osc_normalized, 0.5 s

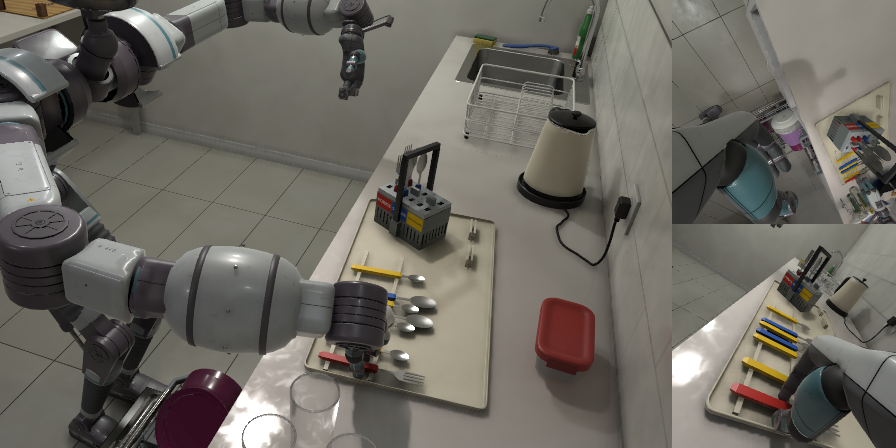R 866 -318 922, 0 3 -100, 11 99 3, 4, tips 21 41 153, 24 75 155, 9 55 92. L 588 413 1139, 16 -99 0, -1 0 100, 29, tips 22 -34 153, 30 -82 155, 6 -83 154. Base. Camera 1009 -1040 1699, -23 80 -56, 94 32 7

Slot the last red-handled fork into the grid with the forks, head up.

[0.000, 0.000, 0.000, 0.000, 0.000, 0.000, 1.00, 0.002, 0.044, -0.012, 0.006, -0.050, -0.012, 0.000, 0.000, -0.013, 0.000, 0.000, 0.000, 0.000, 0.000, 0.000, 0.52, 0.000, 0.000, 0.000, 0.000, 0.000, 0.000, 0.000, 0.000, 0.000, 0.000, 0.000, 0.000]
